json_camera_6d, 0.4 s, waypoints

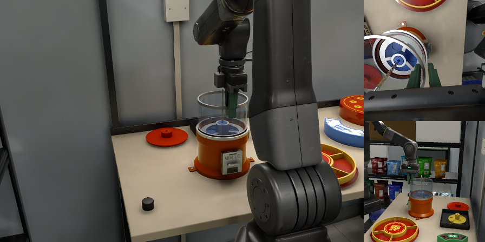R 135 -25 986, 3 92 38, 21 37 -91, 15. Camera 1364, -3 -92 -38
{"arm": {"position": [0.135, -0.025, 0.986], "rotation": [0.977, -0.106, 0.186, 0.212, 0.367, -0.906], "gripper": 0.015}}

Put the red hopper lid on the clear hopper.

{"arm": {"position": [0.134, -0.027, 0.984], "rotation": [0.977, -0.110, 0.184, 0.212, 0.370, -0.905], "gripper": 0.026}}
